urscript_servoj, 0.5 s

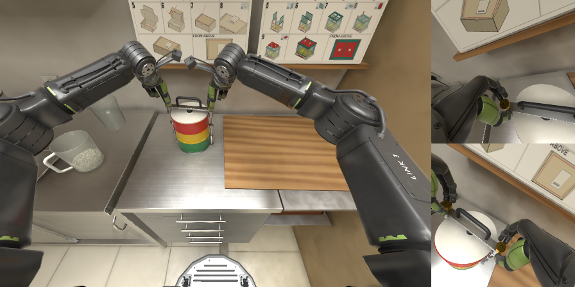R joints 94 13 -80 72 64 -74 63, 623 19 222, -1 19 -98, 100 2 -1, 29, tips 15 25 124, 24 68 125, 6 69 125, -10 40 65, -22 39 59. L joints 95 35 -81 79 60 -79 73, 649 196 225, 8 -18 -98, -91 -42 0, 28, tips 16 -25 125, 23 -68 125, 6 -68 125, -10 -40 63, -22 -39 58. Torso joints 442. Base. Head 0 46. Camera 106 1 542, 69 0 -72, 0 -100 0
servoj([1.6343, 0.2290, -1.3876, 1.2554, 1.1088, -1.2911, 1.0940]) # right
rq_move(179) # right
set_thumb([0.015, 0.025, 0.124]) # right
set_index([0.024, 0.068, 0.125]) # right
set_middle([0.006, 0.069, 0.125]) # right
set_ring([-0.010, 0.040, 0.065]) # right
set_little([-0.022, 0.039, 0.059]) # right
servoj([1.6539, 0.6147, -1.4221, 1.3836, 1.0554, -1.3740, 1.2742]) # left
rq_move(181) # left
set_thumb([0.016, -0.025, 0.125]) # left
set_index([0.023, -0.068, 0.125]) # left
set_middle([0.006, -0.068, 0.125]) # left
set_ring([-0.010, -0.040, 0.063]) # left
set_little([-0.022, -0.039, 0.058]) # left
set_torso([0.442])
set_base([0.000, 0.000, 0.0000])
set_head([0.0004, 0.7999])

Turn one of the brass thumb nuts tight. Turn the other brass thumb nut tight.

rq_move(201) # right
set_thumb([0.015, 0.029, 0.124]) # right
set_index([0.024, 0.065, 0.125]) # right
set_middle([0.006, 0.065, 0.125]) # right
set_ring([-0.010, 0.040, 0.066]) # right
servoj([1.6509, 0.6209, -1.4145, 1.3793, 1.0701, -1.3561, 1.2318]) # left
rq_move(211) # left
set_thumb([0.015, -0.031, 0.125]) # left
set_index([0.023, -0.065, 0.125]) # left
set_middle([0.006, -0.063, 0.125]) # left
set_ring([-0.010, -0.040, 0.067]) # left
set_little([-0.022, -0.039, 0.059]) # left
set_base([0.000, 0.000, 0.0001])
